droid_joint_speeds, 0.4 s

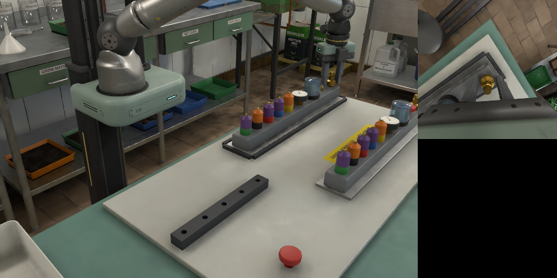R joints -29 56 29 63 -26 67 -93, 524 456 76, 0 0 -100, 50 86 0, 38. Torso joints 529. Camera 1079 -722 542, -59 65 -48, 74 68 0

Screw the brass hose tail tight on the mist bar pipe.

[0.01, 0.01, 0.01, 0.00, 0.00, 0.00, -0.02, 1.00, 0.000]
